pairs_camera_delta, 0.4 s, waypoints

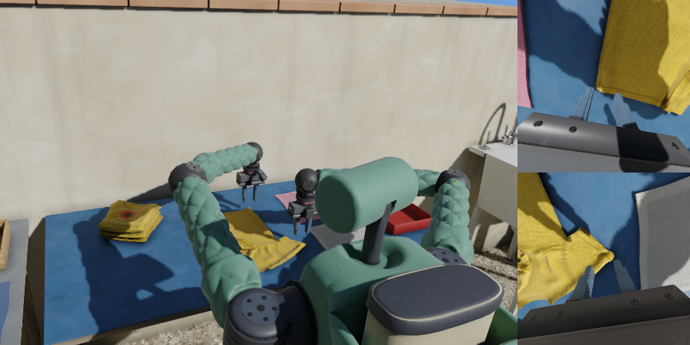R 160 218 1633, -5 91 41, 92 -12 38, 36. L -38 110 1845, -5 91 41, -92 11 -37, 36. Base. Camera 1736, 5 -91 -41

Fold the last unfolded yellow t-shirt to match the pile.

R: position x=-1 y=+18 z=+8 | L: position x=+4 y=+18 z=+8 rotation rx=-0.1 ry=-0.3 rz=+0.7 grip=-3 | base forward=+0 left=-1 turn_left=+0.0
